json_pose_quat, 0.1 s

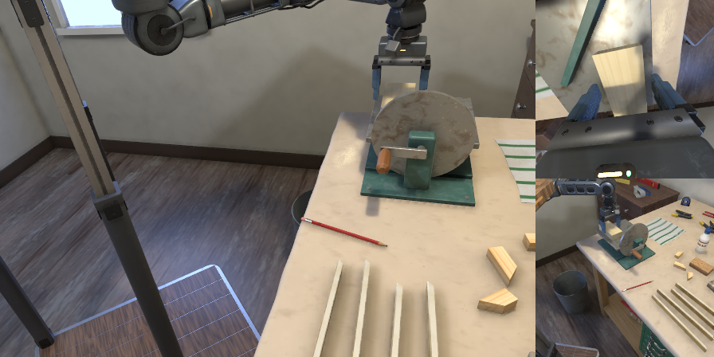R 744 -354 138, 0 0 -100, -70 71 0, 88. Camera 107 -1017 548, 33 75 -57, 88 -46 -11
{"arm": {"position": [0.744, -0.354, 0.138], "rotation": [0.000, 0.381, -0.925, -0.001], "gripper": 0.088}}

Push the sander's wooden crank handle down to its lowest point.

{"arm": {"position": [0.731, -0.364, 0.181], "rotation": [-0.001, 0.381, -0.925, -0.002], "gripper": 0.049}}
